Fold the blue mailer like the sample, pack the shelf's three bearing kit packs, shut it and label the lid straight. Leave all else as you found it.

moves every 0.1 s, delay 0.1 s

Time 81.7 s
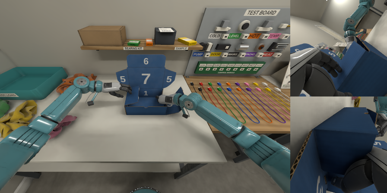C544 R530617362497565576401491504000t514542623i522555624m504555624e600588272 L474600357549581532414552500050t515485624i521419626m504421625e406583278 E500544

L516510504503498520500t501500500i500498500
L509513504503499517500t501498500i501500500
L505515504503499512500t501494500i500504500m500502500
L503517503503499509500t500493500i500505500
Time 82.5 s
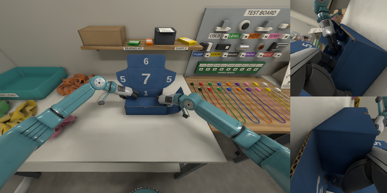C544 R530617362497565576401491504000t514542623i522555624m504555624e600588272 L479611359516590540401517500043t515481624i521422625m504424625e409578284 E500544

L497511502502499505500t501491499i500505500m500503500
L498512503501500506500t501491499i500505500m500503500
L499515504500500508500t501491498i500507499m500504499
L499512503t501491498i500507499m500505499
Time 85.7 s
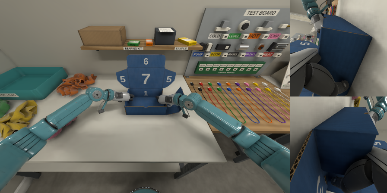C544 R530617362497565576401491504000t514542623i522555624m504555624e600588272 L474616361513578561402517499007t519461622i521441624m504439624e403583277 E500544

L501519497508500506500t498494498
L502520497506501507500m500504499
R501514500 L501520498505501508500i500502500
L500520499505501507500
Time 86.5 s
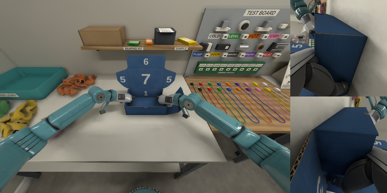C544 R530617363497565576401491504000t514542623i522555624m504555624e600588273 L474617361503577564400505499006t516462623i521442624m504441625e404583277 E500544

hold
hold
R501511500t502510496i499493497m500497499 L501517499504501508500t501486495i499506498m501505498
R501508500t501500500i500499500m500499500 L501513499504501513500t503477490i499512495m501508497
R501504495t500499500i500501500m500501500 L501512500504501510500t503475489i499513494m501508496
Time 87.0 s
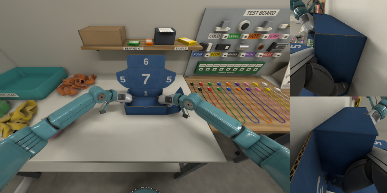C544 R530617362497566575400491504000t514542623i522555625m504555624e600588272 L474617360500577564400500499005t515462623i521442624m504441625e405582278 E500544

R502497489
R503479483 Li500513495
R504460481
R505451482t500494500i500505500m500506500
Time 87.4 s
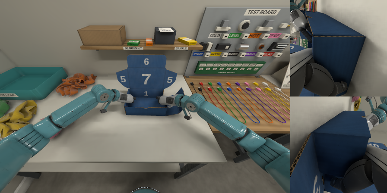C544 R530613358498564577400492504002t514540623i522557625m504556624e603588269 L474617360495575566400493500004t515461623i520442623m505442624e405582279 E500544

R508451485t500495500i500503500m500504500
R519456492t501489501i500508501m500509501
R531462500499500500500t501495501i500504501m500503501
R542473506494500504500t501491501i500509501m500507501
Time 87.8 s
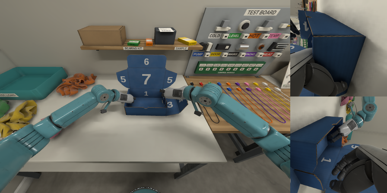C544 R535592351498562578400491504013t514534623i522561625m504562625e611581268 L475617360495575566400493500004t515461623i521442624m505442624e405582279 E500544

R547485509488501509500t500497500i499503500m500502500
R547496508482501514500t500492500i499507500m500507500
R544504506478502517500t500498500i500501500m500502500
R542508504476502518500t500493500i500506500m500506500
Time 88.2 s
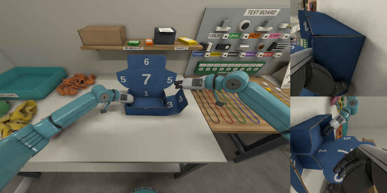C544 R556584353488576564403478508029t515525624i521570626m504569625e621570264 L475617360495575566400493500004t515461623i521442624m505442624e405582279 E500544

R540511503476502518500t500497500i500502500m500502500
R533519503478502516500t500493500i500507500m500507500
R524530503481502514500
R507541503488501508500
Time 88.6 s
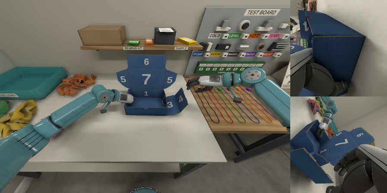C544 R570589353471587541410461520038t515521624i521573626m504573625e620571264 L474617360495575566400493500004t515461623i521442624m505442624e405582279 E500544

R491550502496501503500
R483553501
R483550501
R489532501
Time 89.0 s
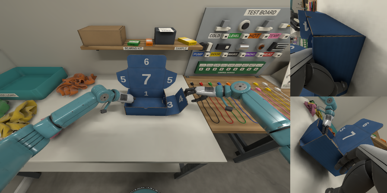C544 R569609353464588532414456525045t514517624i521577626m504577625e615579265 L475617360495575566400493500004t515461623i521442624m505442624e405582279 E500544

hold
hold
R492501496499501500500t501498501
R484499492499503500500
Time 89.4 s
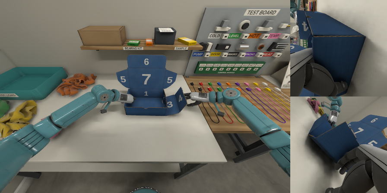C544 R566616353465588533414456525045t514518624i521577626m504577625e613583264 L475617360495575566400493500004t515461623i521442624m505442624e405582279 E500544

R484493494500502502500
R487486498501499504500t502499500
R486482503502495505500t501500500
R483481504502491506500
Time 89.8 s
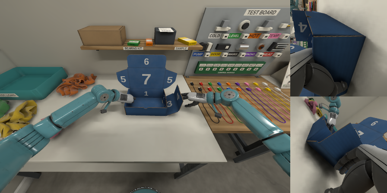C544 R560613351463587533415454527046t515516625i521577626m504577625e613583262 L475617360495575566400493500004t515461623i521442624m505442624e405582279 E500544

R480483505503489506500t499500500
R477486505504489506500
R475490505504489506500e484500517
R474492505504490506500
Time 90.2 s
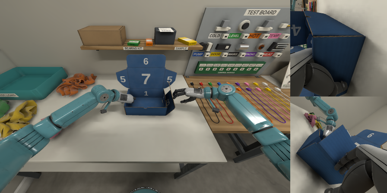C544 R551606352451582531417446512046t515516625i521576626m504577625e608584269 L474617360495575566400493500004t515461623i521442624m505442624e405582279 E500544

R478492504503495505500i500503500
R482492502502499504500t500499500i500504500m500501500
R479494502502501499500i500505500
R472497504502502493500t500498500m500502500
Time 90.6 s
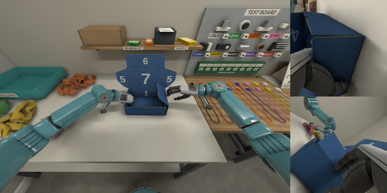C544 R542601353443576530421439502046t515516625i521577625m504578625e603584273 L474617360495575566400493500004t515461623i521442624m505442624e405582279 E500544

R471502505502503486500i500504500 L498511499501500501500
R474507504502502481500
R481509504502501480500
R488511504502501481500t500501500i500498500m500499500
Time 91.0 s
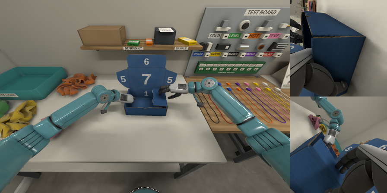C544 R531602355458584534411454503051t515514625i521582625m504579625e601582277 L474617360494574567400492499004t515461623i521443624m505442624e405582278 E500544

R493514504503501485500
R496516504503501489500t500503500i501500500m500497500
R498517503503501492500t500505499i500498500m500498499
R499517503503501493500t501507499i500496500
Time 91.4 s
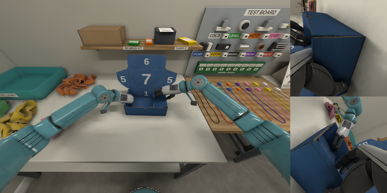C544 R528607356478590538403475503049t515515625i521581625m504578625e599578281 L474617360494574566400492499004t515461623i521443624m505442624e405582279 E500544

R501516503502501494500t501506499i500495500m500498500
R502513503502501494500t500505499i500495499e501497501
R503511503502500494500t500506499i500495499m500497500
R504509502501500494500t500507500i500495500m500497500
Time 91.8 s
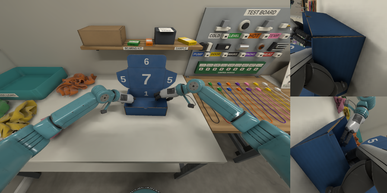C544 R529613357487590542401484504041t515521624i521577625m504576625e598579281 L474617360494574566400492499004t515461623i521443624m505442624e405582278 E500544

R502512503500500493500t500507499i500495500m500497499
R501513504500500492500t501507499i500494500m500496499
R502510503500500496500t501507498i500493499m500495499
R504506501500500502500t501508499i500492499
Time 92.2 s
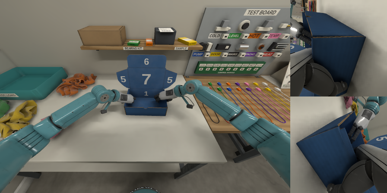C544 R530617358496590543400494503031t515527623i521574625m504572624e597578282 L475617360494574566400492499004t515461623i521442624m505442624e405582279 E500544

R505504501499500506500t501508499i500492499m500496500
R506503501499500508500t501509499i500491499m500495500
R506502501500500508500t501509498i500490498m500494499
R507502501500500507500t502510497i499488497m501492498
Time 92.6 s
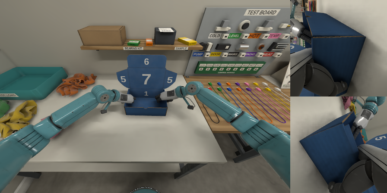C544 R531618358490590542401488503025t515531623i521572625m504571625e598579280 L475617360494574566400492499004t515461623i521442624m505442624e405582279 E500544

R506501501500501505500t502510497i499487497m501491497
R507501501500501504500t502510497i499487497m500490497
Rt503511497i500487497
Rt503513496i500487496m500490497
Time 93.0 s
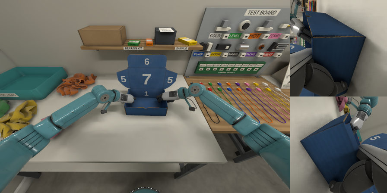C544 R532618358484589543402481504021t514534622i521569625m504569625e600581278 L475617360494575566400493499004t515461623i521442624m505442624e406582279 E500544

Rt503514496i500487496m500490497
R505502502t503515495i499486496
Rt503516495i499486496m500490497
Rt503517494i499485496m501489496
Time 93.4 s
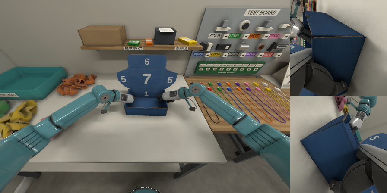C544 R532618358484589542402480504017t515535622i521567625m504567625e600581278 L475617360494574566400493499004t515461623i521442624m505442624e406582279 E500544

Rt503518493i499484495m501489496
Rt504519493i499484495m500488496
Rt504520492i499484494
Rt504521491i499484494m500488495
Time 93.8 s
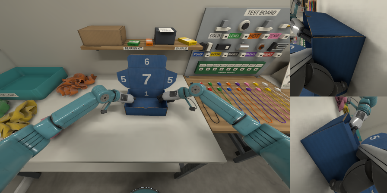C544 R532618358484589542402481504013t515536622i521564625m504565625e600581279 L475617360494574566400493499004t515461623i521442624m505442624e406582279 E500544

Rt504522491i499483494m501488495
hold
hold
hold
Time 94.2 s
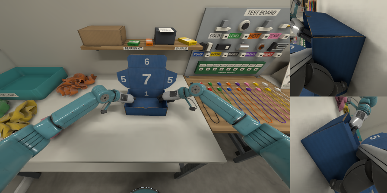C544 R532618358484590542402481504011t515537622i521562624m505563625e600581279 L475617360494574566400493499004t515461623i521442624m505442624e406582279 E500544

hold
R504504500507500499500t504519492i499487495
R503507499513502497500t504515495i500490496m499491496
R503509499515502497500t503511497i500492498m499493497
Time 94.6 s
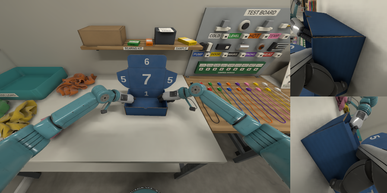C544 R533618358486588544402482504010t516537622i521562624m505563625e600581278 L475617360494574566400493499004t515461623i521442624m505442624e406582279 E500544

R503511498516501498500t501509497i500495499m500495498
R503514497515500499500t499509497i499497499m500498499 L498511500
R503517495513499499500i500498500m500497500
R502518495510499498500
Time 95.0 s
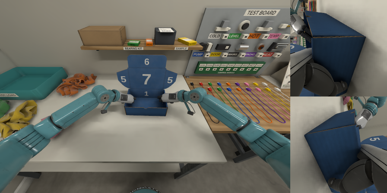C544 R533617359492580560401485506007t519537623i521558623m504559624e603583274 L475617360494574566400493499004t515461623i521442624m505442624e406582279 E500544

R502519495509498497500t497508498i500498500m500497500
R502520496508497496500
R501521496506497494500
R501521497506497493500i500497499m500496499
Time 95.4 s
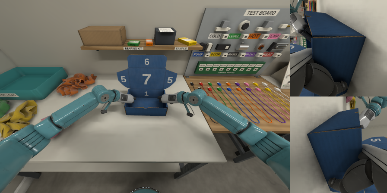C544 R533617359495577563401489507007t518537623i521558624m504560625e603584274 L475617360494574566400493499004t515461623i521442624m505442624e406582279 E500544

R501522497506497493500
R502522498506498494500
hold
R502521499506499497500
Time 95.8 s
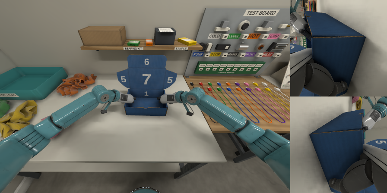C544 R533617358500578563400496505006t516537623i521558624m504559625e602583275 L475617361494574567400492499004t515461623i521442624m505442624e406582279 E500544

hold
hold
R503515499t500511496i500496498m501496498 L498510500
R503509499i500495498 L498508500t502481492i499510496m500506498
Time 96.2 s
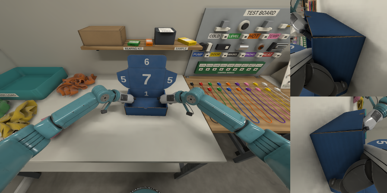C544 R533617358501577563400497505006t516537624i521558624m504558625e602583275 L475617361494574567400492499004t515461623i521442624m505442624e406582279 E500544

R502508499t500504499i500498500m500499500 Lt501494498i500503499m500502499
R502508499t500499500i500501500m499500500 Lt500501500i500499500m500499500
Rt500498500i500501500m499501500 Lt500501500i500499500m500499500
Rt500498500i500502500m500502500 Lt500502500i500499500m500498500
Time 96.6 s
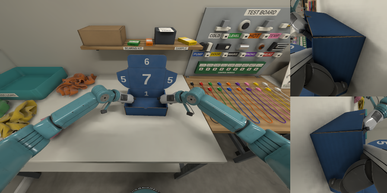C544 R533617358501577564400498505007t517537624i521558624m504559626e602583275 L475617360494574566400492499006t515462623i521441624m505441624e405582279 E500544

Rt500497500i500503500m500503500 Lt500502500i500498500m500498500
Rt500494500i500506500m500507499 Lt500508500i500494500m500494500
Rt499492501i500507501m500507500 Lt500509501i500491501m500494501
Ri500505501 Lt500508501i500493501
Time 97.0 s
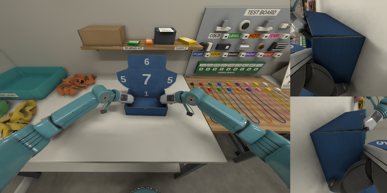C544 R533617358501576565400498505017t516532624i521564624m504564625e602583274 L475617360493575566400492499017t515468623i521436624m505436624e406582279 E500544

Li500498501m500498501
Rt499498500 Lm500499500
Ri500501500
R502507497t500499500 L498505498t500501500m500499500
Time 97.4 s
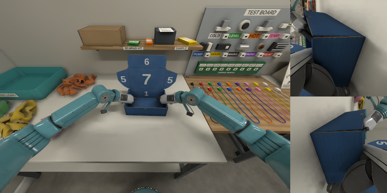C544 R533617358501576565400498505026t515527624i521567625m504568626e602583274 L475617360493575566400492499026t515473624i521432625m504433625e406582279 E500544

R502497489502499500500t500499500 L499494490500501500500
R502484482499499500500t500498500i500502500m500502500 L500481483498501498500t500502500i500498500m500498500
R501474485495499502500 L500471485493501496500
R499471492489499503500t500498500i500502500m500502500 L500471491487502494500t501503500i500498500m500497500
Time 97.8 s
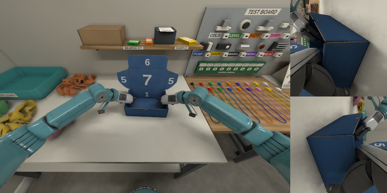C544 R533612353501578563400498504029t515525624i521569625m504569626e605582273 L474612355495577563400493500028t515475624i521431625m504431625e403581277 E500544

R499473497485499503500t500498500 L500473497485502494500
R499474497484499503500t500497500i500502500m500502500 L500474498484501494500t500503500i500498500m500498500
R499474496484499503500 L499474498484501494500
R500474496485500504500 L498472497485501494500t500503500i500497500m500498500
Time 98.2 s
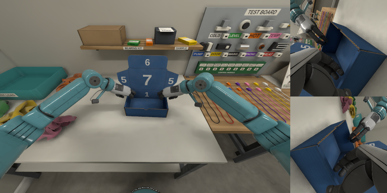C544 R533600350496591542400494504034t515522624i521571625m504571626e604574280 L474599352504591542400503503034t515478624i521429625m504429625e404573283 E500544

R500472493489509507500 L494459494494496497500t500505500i500495500m500495500
R501469489493518510500 L488446491503491501500t500502500i500497500m500497500
R501467486495523511500 L485440490507488503500t500507500i500494500m500493500
R501468486495523511500i500501500m501501500e515493491 L485440491508488503500t500502500i500498500m500498500
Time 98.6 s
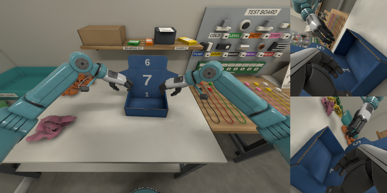C544 R533588346492594532404485522035t515522624i521571625m504571626e605571280 L471581349502591540400505494042t515481624i521425625m504425625e401567285 E500544

R501468487496523511500 L485440492508488503500t500507500i500493500m500493500
R501468487496524512500 L485440491508488503500t500502500i500498500m500498500
R501468486495524512500 L485440490508488503500t500507500i500493500m500494500
R502468486495523512500 L486444492507489503500t500511500i500490500m500490500
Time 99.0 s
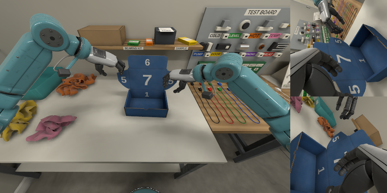C544 R533574340487595530421472554036t515522624i521572625m505572626e611568277 L464555346490586550403502477053t515487624i521419626m504419625e397555285 E500544

R502467486495523512500 L491465495504493501500
R501470487495522511500 L497488498
R500482492497514507500 L499500501500499500500
R500494498 L500501501
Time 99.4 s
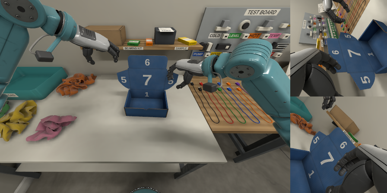C544 R533561334481594529447466578036t515522624i521572625m505572626e611565278 L461542344484583554405502469073t515497624i522410626m504409625e396546286 E500544

hold
hold
R499500500500500500500
hold
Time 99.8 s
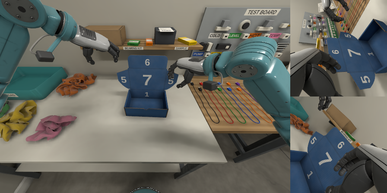C544 R534560334481594529449465579036t515522624i521572625m505572626e611565278 L461542344484583554405502468073t515497624i522410626m504409625e397546286 E500544

hold
R500501500 L500500499
hold
hold
hold
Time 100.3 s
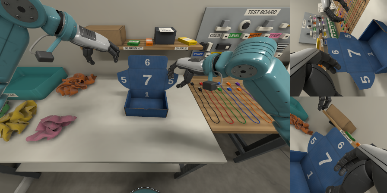C544 R533560334481594529449465579036t515522624i521572625m505572626e611565278 L461542344484583554405502468073t515497624i522410626m504409625e397546286 E500544

R500497500 L500497499
R500489499e496493499 L500489499e502492498
R500481499e494487496 L500481499501500500500e505486497
R500478499e493484495 L500478498e507484496
R500482500e494486495 L500482499e507486497
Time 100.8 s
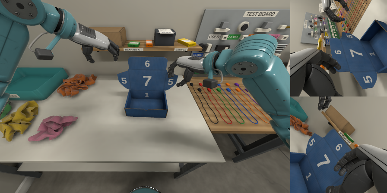C544 R533560335481594529449465579036t515522624i521572625m505572626e610566279 L461541345484583554405502468073t515497624i521410626m504409625e398547287 E500544

R500490502e495492497 L500490503499500500500e506492499
Re496499499 L500498503e505499501
R500501501
hold
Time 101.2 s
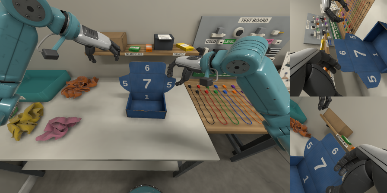C544 R533561338481594529449466579036t515522624i521572625m505572626e607568281 L461543348484583554405502469073t515497624i521410626m504409625e400549289 E500544

hold
hold
B500500498
B501497491
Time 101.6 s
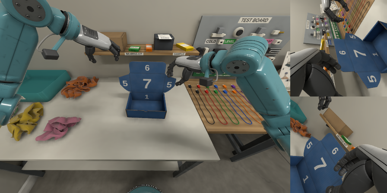C544 R533561338481594529449465579036t515522624i521572625m505572626e607568281 L461543348484583554405502469073t515497624i521410626m504409625e400550290 E500544

B503493481
B505489469
B506485458
B508481448
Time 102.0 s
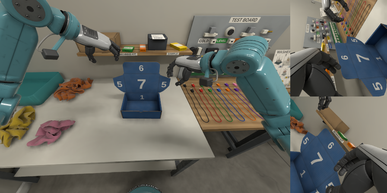C544 R533561338481594529449465579036t515522624i521572625m505572626e607568281 L461543348484583554405502469073t515497624i521410626m504409625e400550289 E500544

B509478440
B509476434
B510474429
B510473425
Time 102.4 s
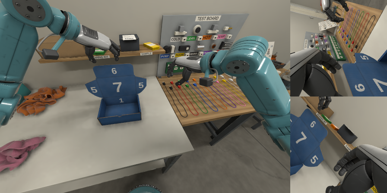C544 R533561338481594529449465579036t515522624i521572625m505572626e607568281 L461543348484583554405502469073t515497624i521410626m504409625e400549289 E500544

B510472424
B510472424
B510473426
B510475429
